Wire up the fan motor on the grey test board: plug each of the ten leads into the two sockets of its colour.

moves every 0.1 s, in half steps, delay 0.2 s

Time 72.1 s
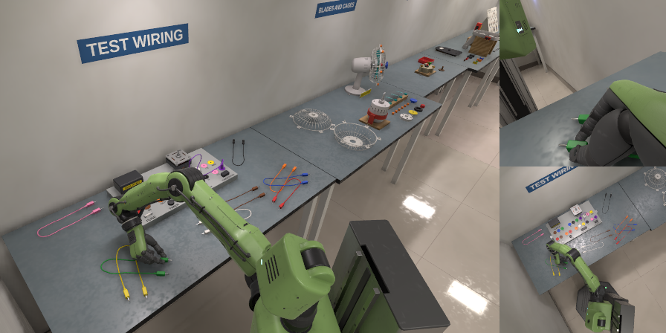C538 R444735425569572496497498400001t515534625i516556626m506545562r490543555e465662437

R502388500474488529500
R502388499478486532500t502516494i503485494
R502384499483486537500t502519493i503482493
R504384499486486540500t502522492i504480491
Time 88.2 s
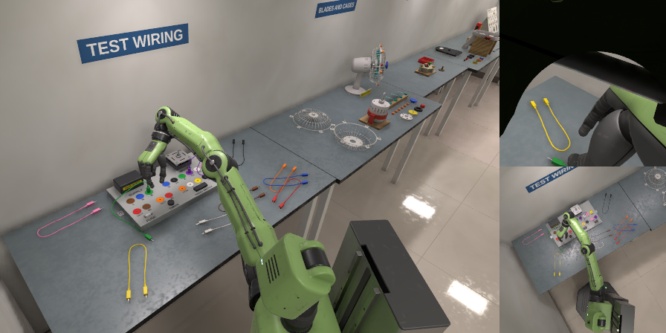C538 R434690468514595471442484420014t515526624i515568626m507543574r490540566e488659454

R491502494 B531501526
B529500518
R504498501 B517499505
hold
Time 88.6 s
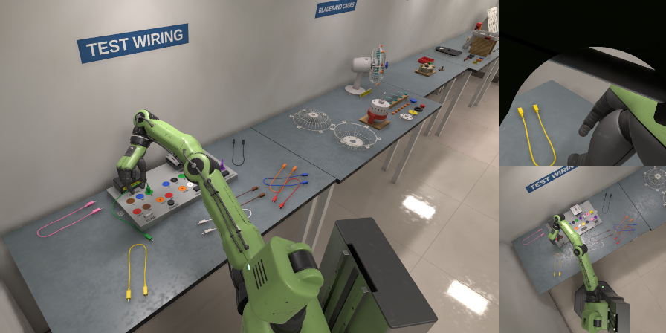C538 R416690457516595472449484416014t515526624i515568626m507543574r490540566e471659447

hold
hold
hold
hold
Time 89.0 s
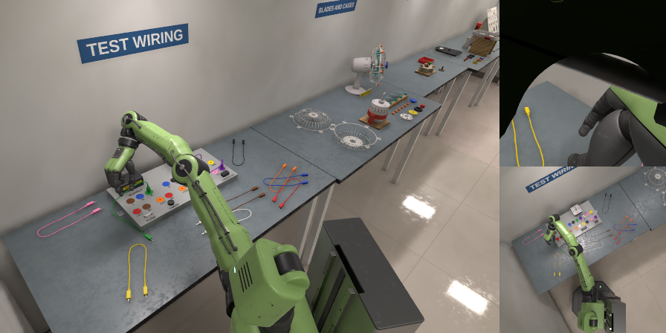C538 R412690456516595472449484416014t515526624i515568626m507543574r490540566e467659446

hold
hold
hold
hold
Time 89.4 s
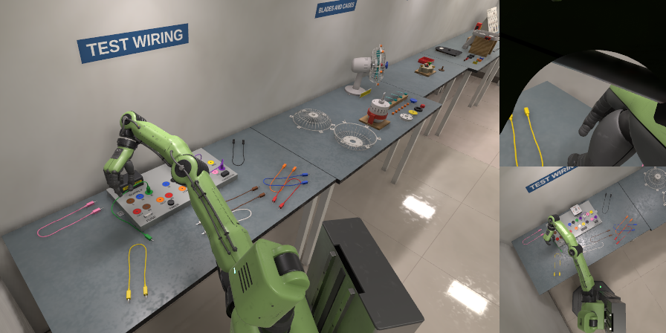C538 R411690455517595473449484415014t515526624i515568626m507543574r490540566e466659446

R504522501500500494500 B500500500
R507550504497502487500
R509578506496502483500
R509594506499504479500
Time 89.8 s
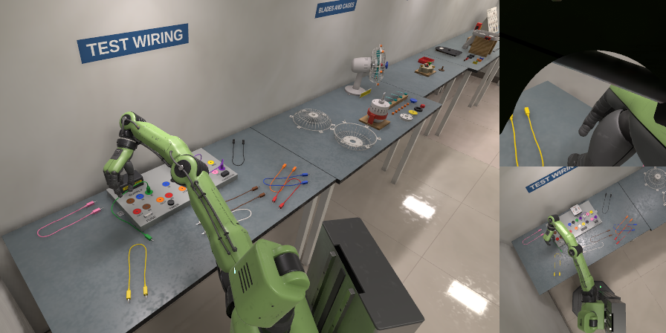C538 R412692455518594473449485415014t515526624i515568626m507543574r490540566e466660446

R507596504501506480500
R506590501504506484500
R504572501504504491500
R504554501503504495500
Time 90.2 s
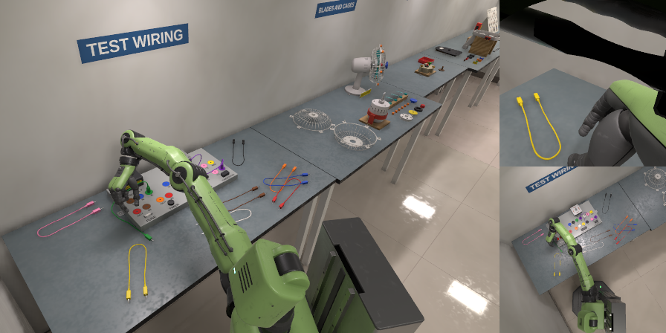C538 R414711456531590470445492417014t515526624i515568626m507543574r490540566e464667448

R502530500
hold
hold
hold
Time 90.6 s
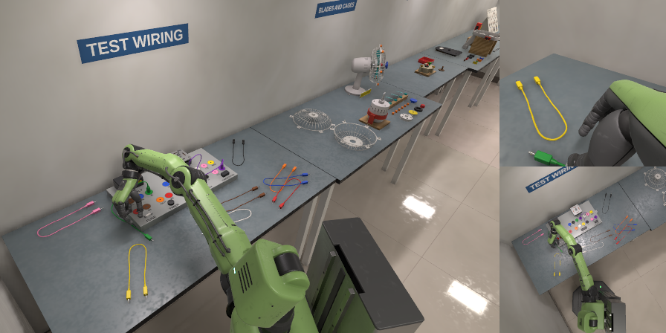C538 R415723457535589471442496418014t515526624i515568626m507543574r490540566e464671449

hold
R510510492496498493500
R523522483494496484500
R532534479491492477500
R537542476491492477500
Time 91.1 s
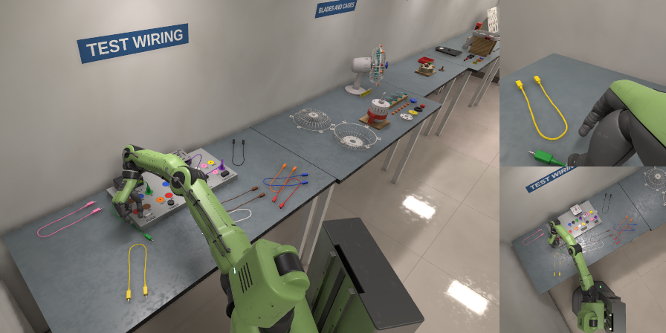C538 R416724456537588470443497418014t515526624i515568626m507543574r490540566e464672449

R530544479492494484500
R522540485494498490500
R515532491
R507522496
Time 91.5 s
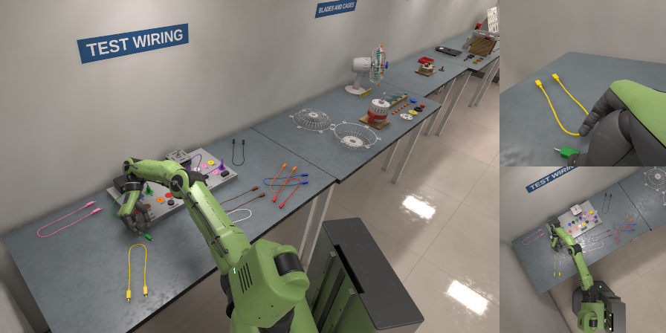C538 R423732451551579467447500415014t515526624i515568626m507543574r490540566e463675449

R504514499
hold
R502502500r500499501
hold
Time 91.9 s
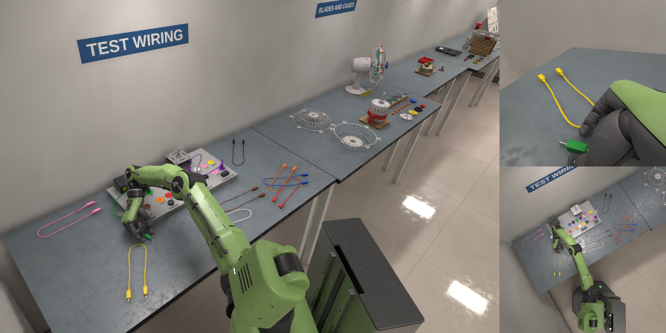C538 R425737450553578467447500415014t515526624i515568626m507543574r490541566e464676450

Rt500504500i500495500
Ri500494500r500499500
Rt500505500
Rt500504500i501493499
Rt500504500i501492499
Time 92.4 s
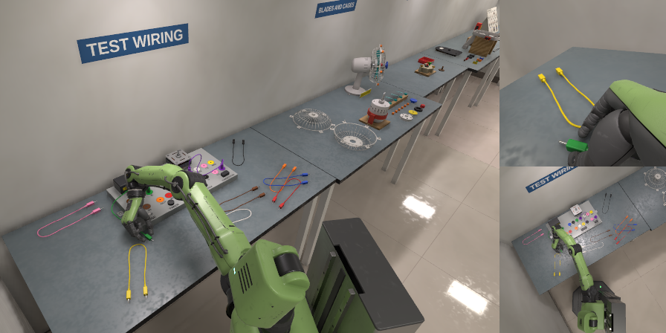C538 R425737450553578467447500415010t515529624i515565626m507543574r490541566e464676450

Rt500504500
Rt499504500i500496500
Rt499505500i500496500
Rt500506498i501495498
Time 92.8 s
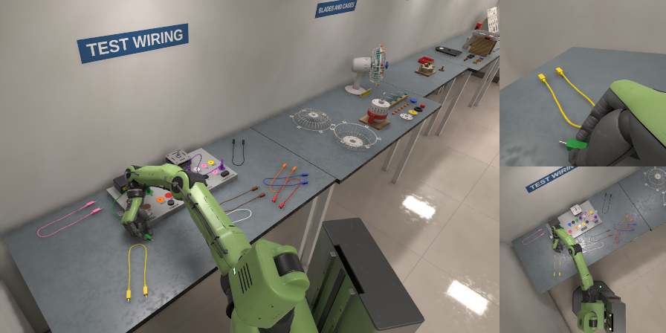C538 R425737450553578467447500415003t516532625i516558625m507543574r490541566e464676450

R501502502500502500500t501516494i503485494m500500498r500500498
Rt502526489i505477488m500500497r500500497
Rt502527489i504476488m500500497r500500497
Rt502526489i505475488m500500497r500500497
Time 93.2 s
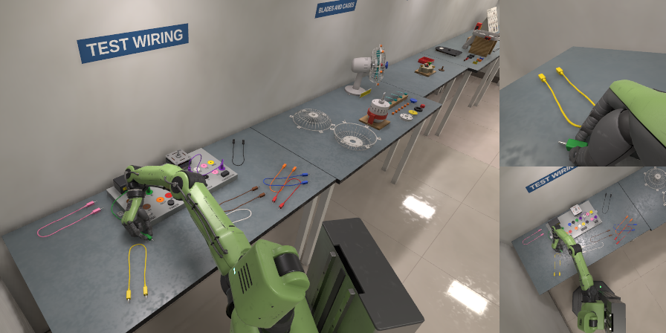C538 R425737450554578467447500415000t516534624i517556625m507543573r490542565e464676450

Rm500500497r500500497
Rm500500497
Rm500500497r500500497
hold
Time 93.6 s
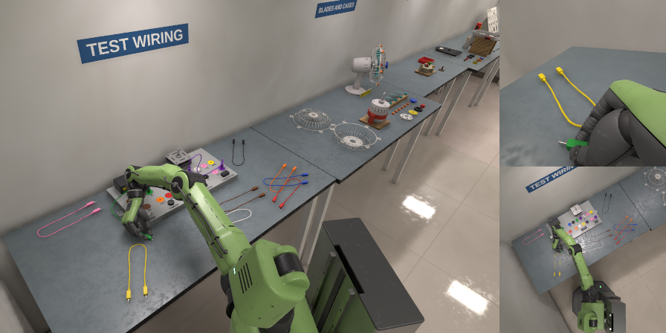C538 R425737450554578467447500415000t516535624i516556625m507543569r490543563e464676450

Rm500500497r500500497
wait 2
R501476502495500503500m500501498r500500497
R500448502490496508500
R497418505485494519500
R491400504485492529500t502518493i504481492m500501499r500500498
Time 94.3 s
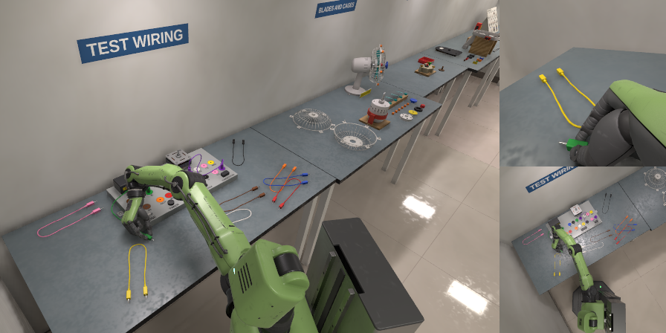C538 R425736450554577466448499415000t516535624i516556625m507544565r489544560e464676450

R479394509490492539500t502515495i503485494r500500498
R468398513499494547500t502518493i503482492r500500498
R458414519506502551500t502520492i502479490r500500498
R448436526512508552500t503523491i504476489
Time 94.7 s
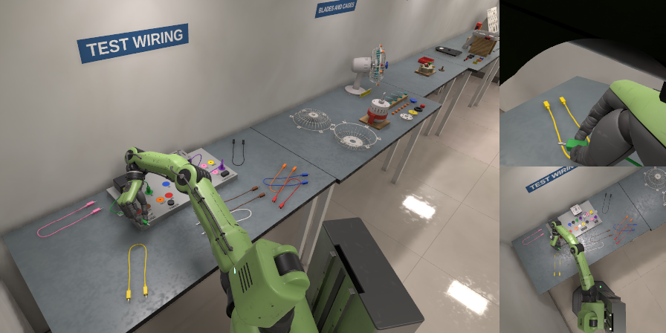C538 R422716451539584461455481413001t515535624i518556625m507545563r489544557e468670451

R438458532519514550500t504525489i505474487
R431476537523516547500t503522491i504478489
R424490539528518544500t503519493i504481492
R420500542531518541500t503521492i504478490
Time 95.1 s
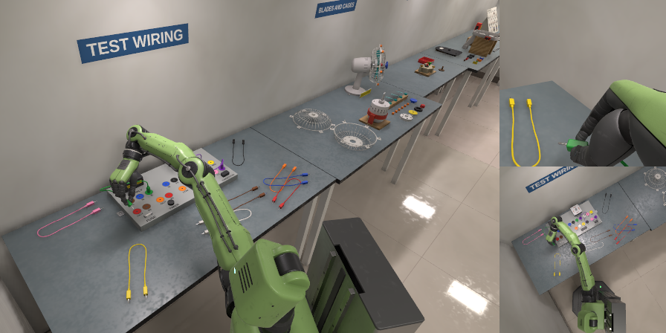C538 R410701457501595469460472413000t515535624i516556625m507545563r489544556e470664450

R420504540532518537500t504524490i505476488
R425504537534516531500t504526489i504474487
R437504530531512524500i504475487
R451504523526508519500
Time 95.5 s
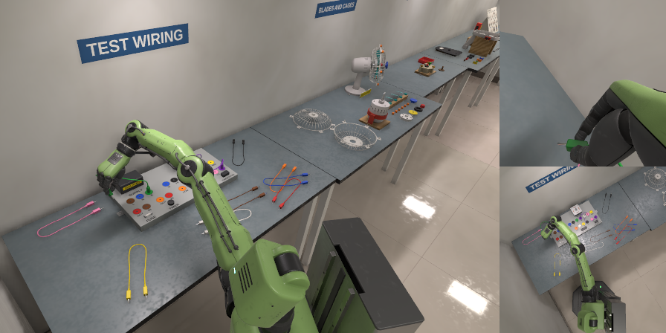C538 R391700467469595493456479412001t515535624i517556625m507545563r489544556e469662449

R472504512516504512500
R491502504t503522491i504478490
Rt502514495i502486494m500500499
Rt502511497i501489496
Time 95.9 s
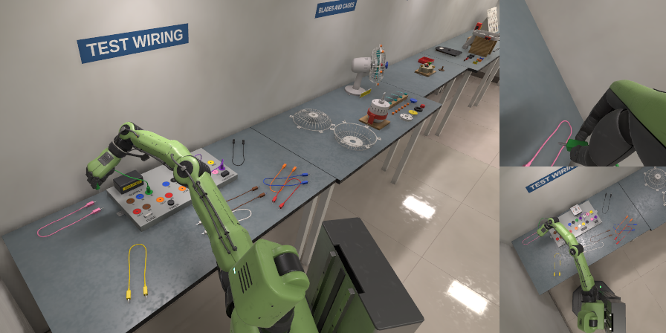C538 R380701473456589512453489412000t515535624i517556625m507545563r489544556e467661448

Ri502489496
B499500500
B492500498
B479500494
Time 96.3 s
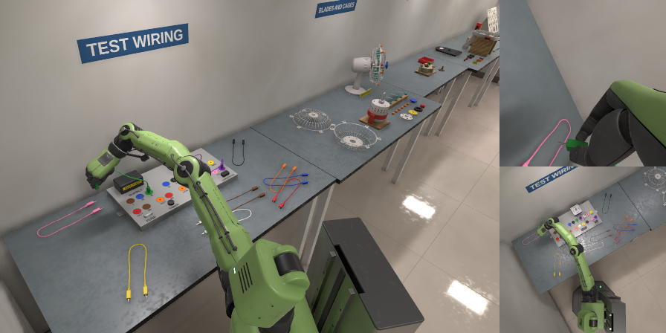C538 R380701473455589512453489412002t516534624i516556625m507545562r489544556e468661448

B464500490
B452501487
B445501485
B443501485
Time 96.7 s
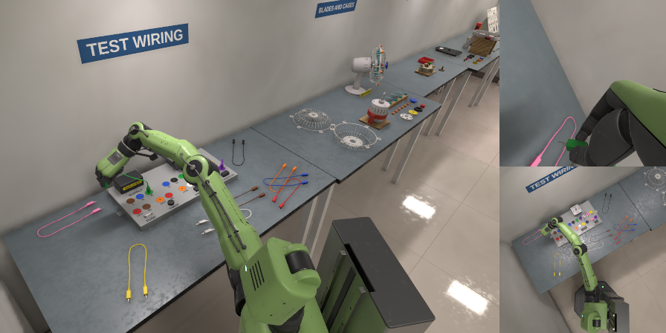C538 R390702477456589513452489413002t516534624i516556625m507545562r489544556e478661450

B445501486
B450500487
B460500491
B474500492
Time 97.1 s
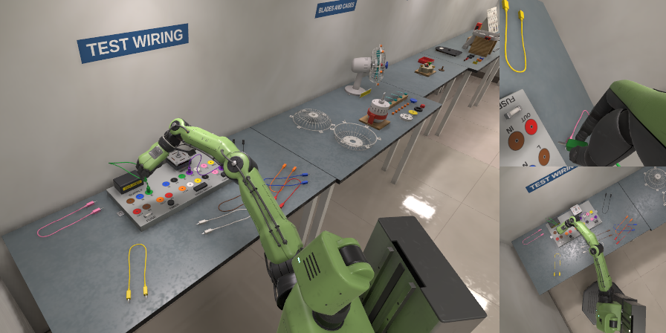C538 R422701489456589515448489416002t516534624i516556625m507545562r489544556e507661458

hold
hold
hold
hold
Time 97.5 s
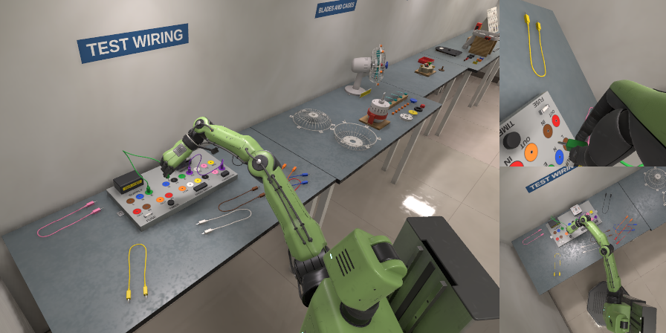C538 R438701493456589516446488417002t516534624i516556625m507545562r489544556e522661461

hold
hold
hold
hold
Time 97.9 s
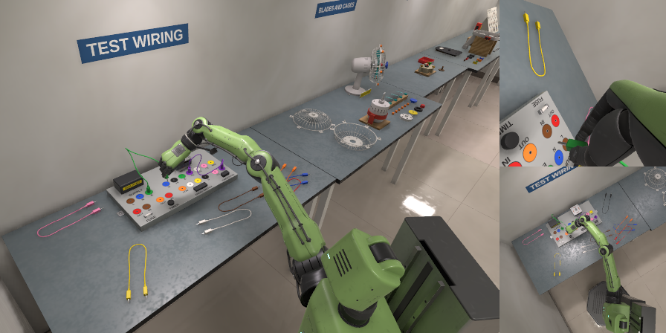C538 R437701493457589516446489417002t516534624i516556625m507545562r489544556e521661461

hold
hold
R505498520502502507500
R511498546507504514500
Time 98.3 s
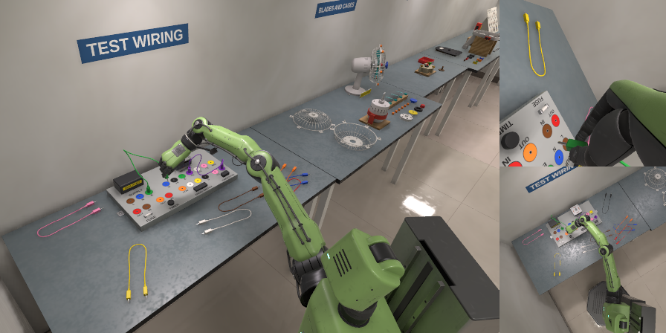C538 R437701493457589516446489417002t516534624i516556625m507545562r489544556e521661461

R518498570514508520500
R522500586519510523500
R524506595525514523500
R524518596530516522500
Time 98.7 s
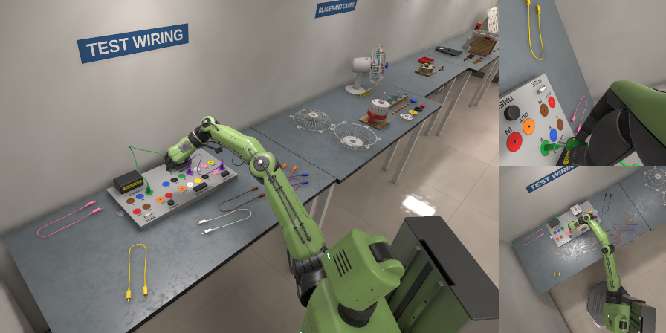C538 R439700505448582525444488418002t516534624i516556625m507545562r489544556e524664463

R519544581530512514500e517536515
R516566562525510506500t503515495i502486495m500500501e517528515
R508570533516506500500t503518493i503484493
R505570514511502499500t503516494i503485494
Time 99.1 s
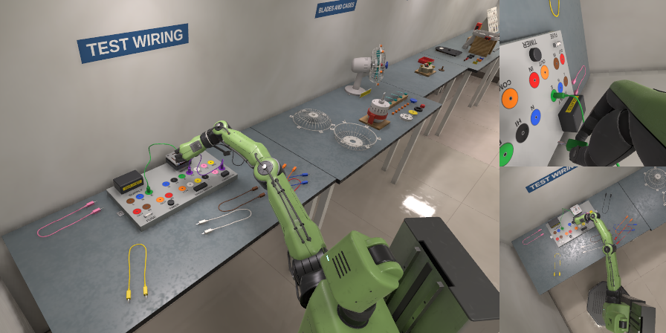C538 R444707525441567545437497422002t516534624i516556625m507545562r489544556e528672467

R501552504t502512496i502488495
R502536500502502500500t502511497i501488496
R500518498
hold
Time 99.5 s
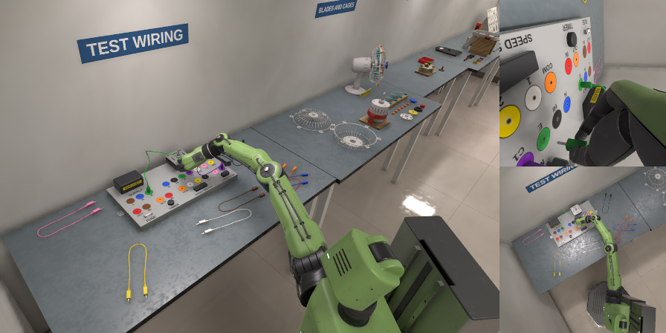C538 R445720528442564551436503424001t516535624i517556625m507545563r489544556e531677469

hold
hold
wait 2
R500506500500502500500
R498512500
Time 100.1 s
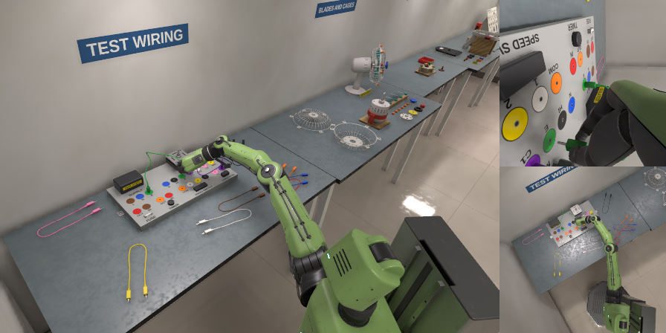C538 R445722528442564551435502424002t516534624i517556625m507545563r489544556e532678469

R498514500500502500500
R498510500500502500500
R500508500500502500500
R500508500
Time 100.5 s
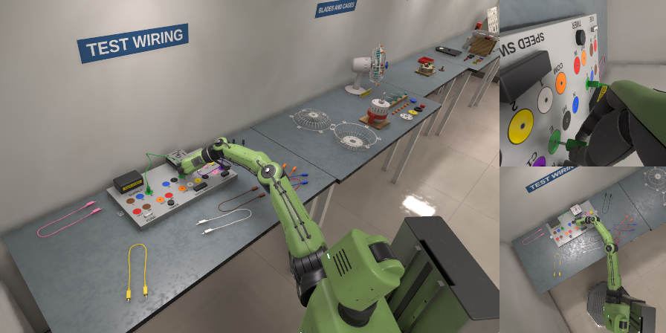C538 R445724528443564552434503425002t516534624i517556625m507545563r489544556e532679469

R500508500
R500506500500502500500
R500506500t502513496i502487495
R500508500t502516494i502484493
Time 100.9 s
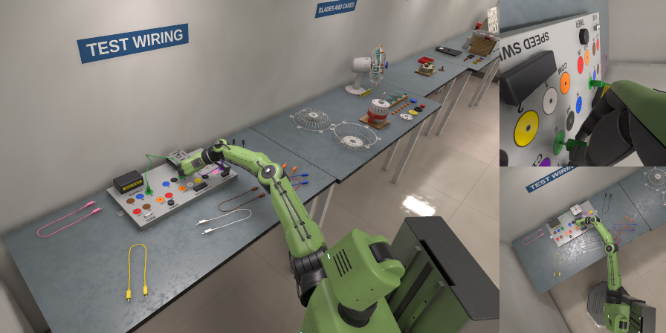C538 R445725528444564553433503426001t516534624i517556625m507545563r489544556e533680470

Rt503519493i503482492
Rt504521492i504480491
Rt505524491i505477489
Rt505526489i505475487
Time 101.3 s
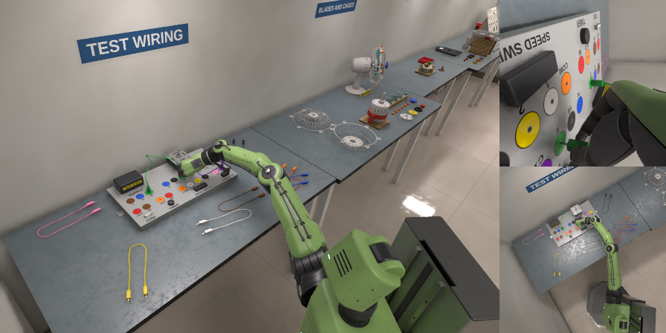C538 R444726528444563553433503426001t515535624i517556625m507545563r489544556e533680470

hold
R502504500498500500500
R504506501496500501500
R504508501496502501500
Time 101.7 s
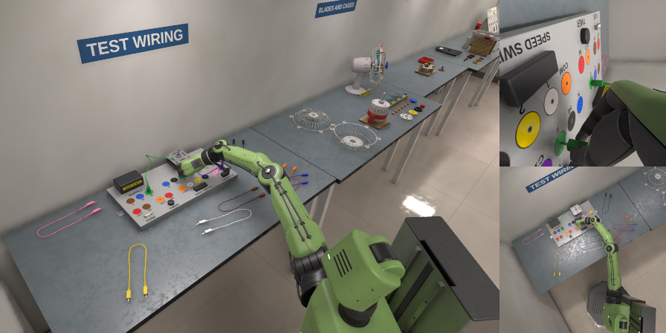C538 R445726528444564553433503426001t516535624i516556625m507545563r489544556e533680470

R502510500498502501500
R500516502498502501500
R501520502498504500500
R501518502
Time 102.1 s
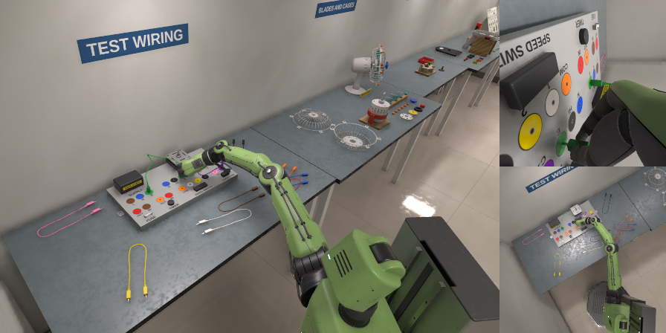C538 R445726528444564552432500427000t515535624i516556625m507545563r489544556e533681470

R501520502
R501522504500502500500e504510501
R500520506498504500500
R503520505499502498500
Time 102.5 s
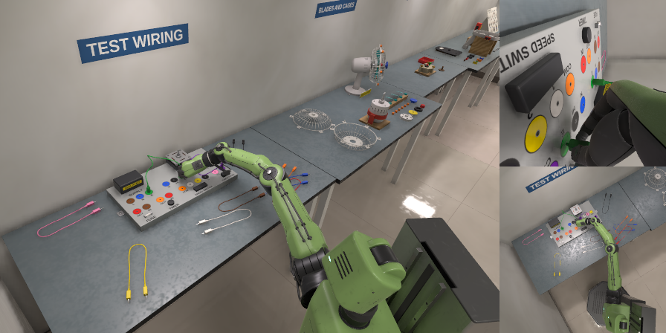C538 R445728528444563554431500428000t514536624i516556625m507545563r489544556e534682470

R505520503499500498500t507524490
R503520503499498498500
R502522500
hold
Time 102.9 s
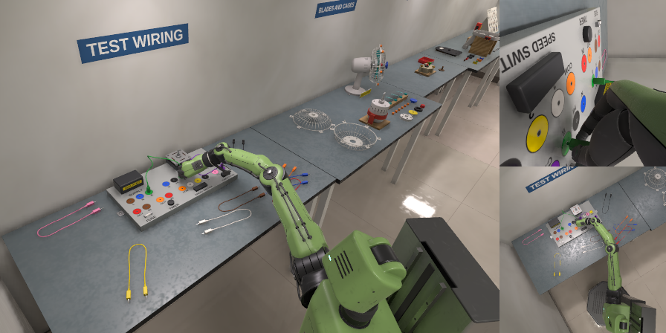C538 R445728528445564554430500428000t514536623i516557625m507545563r489544556e534682470

hold
R501510502498500500500t507518493i504480491
R499502504498498500500t502506498i501493498
R498502501t500499500i500501500
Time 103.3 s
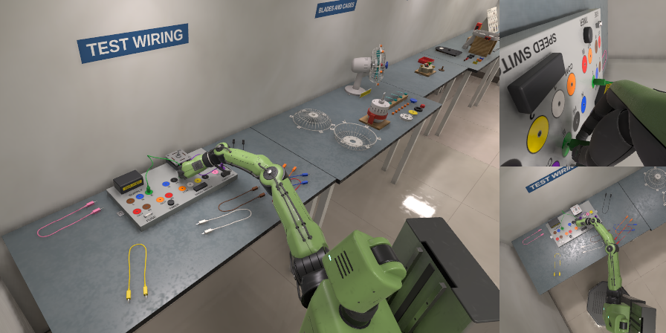C538 R445728528444563554431500428000t514536623i516557625m507545563r489544556e534682470

R500500500t499498500i500502500
R500492502498502501500t499498500i499503500
R500482502495502505500i500502500
R500474502495502505500
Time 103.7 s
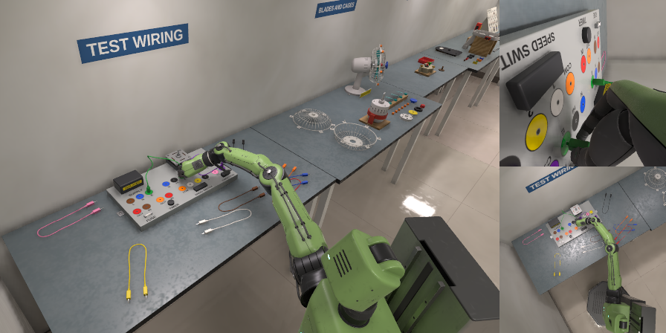C538 R445728529444564553431500427004t514534624i516559625m507545563r489544556e534681470

R500476502495502505500t500499500i500501500m500500502r500499502
R498486500m500498503r500498504
Rt501499500i500501500m500500504r500499505
R500498500m499499506r500499505
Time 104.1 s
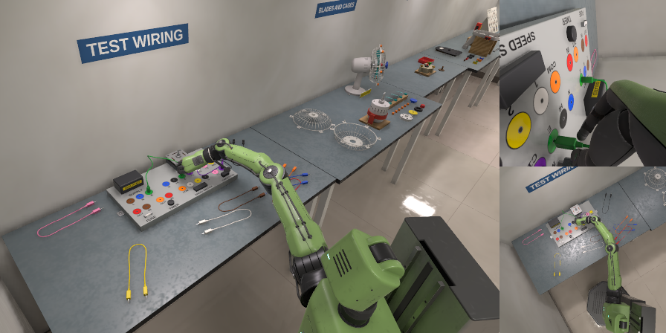C538 R445723529443564551430494429005t514533624i516561625m507545564r490543556e534681470

Rt501499501i500501500r500499505
Rm500500504r500499504
Rm500500502r500499504
Rt500505500i500495500m500500504
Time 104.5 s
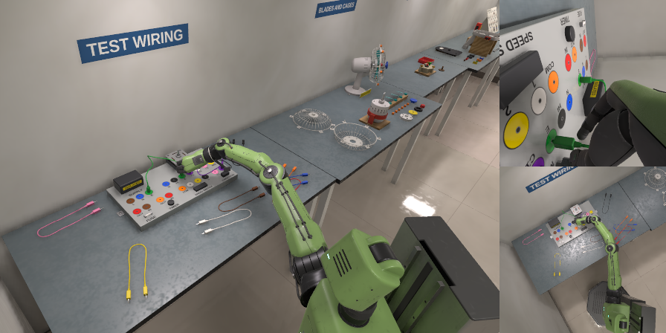C538 R445723529442564551430494429006t515531624i516562625m506544570r490541563e534680470

R500500498500498500500t500506500
R501500496t500506500i500495500
Rt500505500i500495500
Rt500505500i500495500
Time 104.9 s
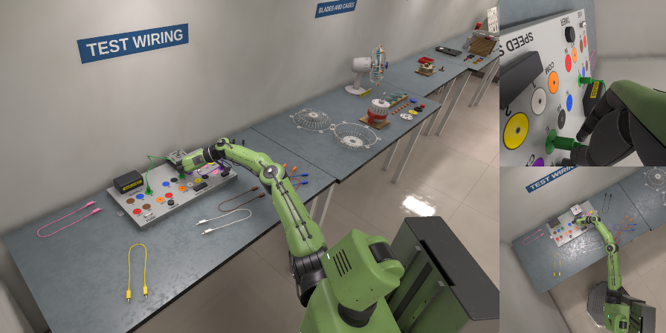C538 R445723529442564550431494428000t515536625i516558626m506544574r490540566e534680470

Rt501500500i501494500
Rt501507498i501494498
R500504500t502520493i503481493m500500497r500500497
R502508500t503530487i505473486
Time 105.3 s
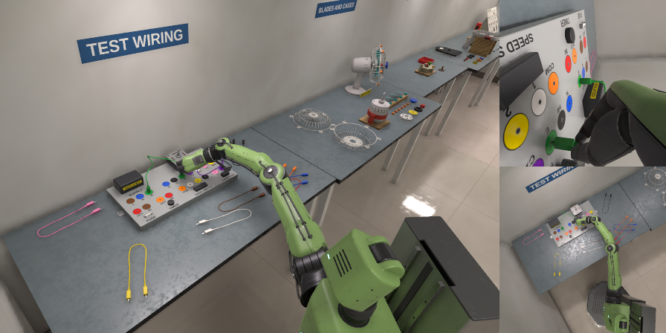C538 R445723529442564550431494428000t515537625i516555626m506544574r490540566e534680470

R501512502500502500500t504531486i506471485m500500497
R500516502m500500497r500500497
R501520502498504500500t504526489i505475488m500500497
R501524504t504521492i504481492m500500497r500500497
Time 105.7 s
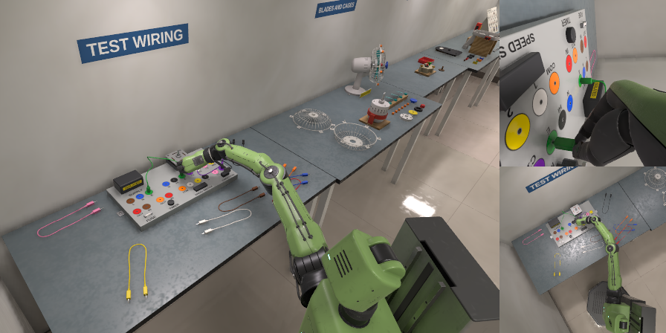C538 R445723529442564551430494428000t513539625i516553626m506544571r490540563e534681470

R501528502499502498500t503515495i502486495m500500497r500501497
R501530504t503509497i502492497r500501498
R500530506499502498500m500499500r500501500
R500530506i502490497m500500502r500500502
